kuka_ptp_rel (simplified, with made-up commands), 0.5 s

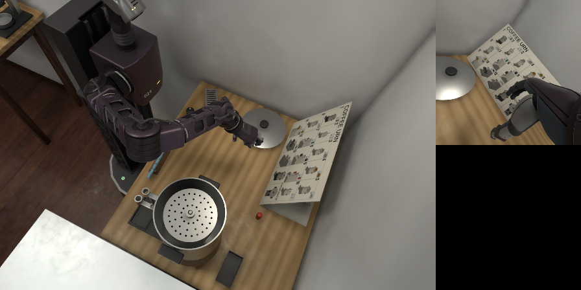R joints 117 25 -117 109 72 -50 71, 511 14 218, 1 0 -100, 91 41 1, 64, tips 12 1 105, 20 77 105, 6 78 105, -9 34 56, -18 33 50. Torso joints 607. Base. Camera 653 -500 1152, -20 42 -88, 85 52 5

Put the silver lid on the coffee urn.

PTP_REL {A1 -10.27, A2 -17.72, A3 -0.58, A4 -13.34, A5 -6.88, A6 3.17, A7 4.80}
